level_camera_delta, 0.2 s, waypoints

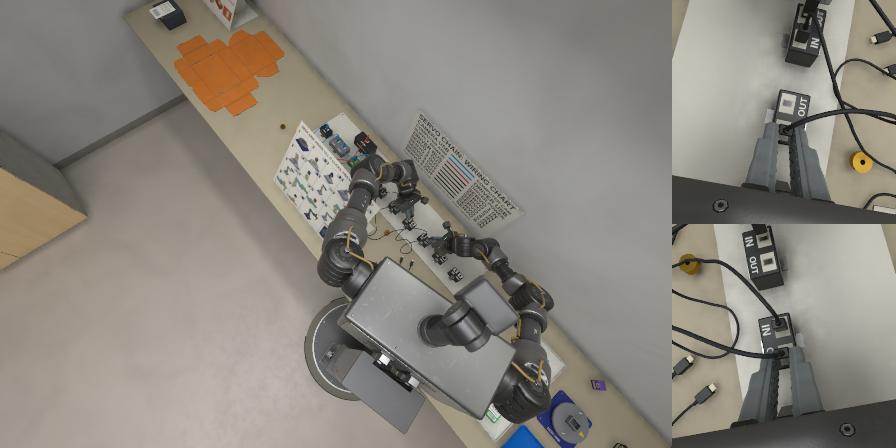R 508 1425 423, -30 88 37, 78 0 63, 12. L 417 1422 538, 29 88 -37, -78 0 -63, 12. Base. Camera 2284, 6 94 32, 100 -6 0

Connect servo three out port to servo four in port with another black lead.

R500507500500501501488 L500506500500501499489 B501500500
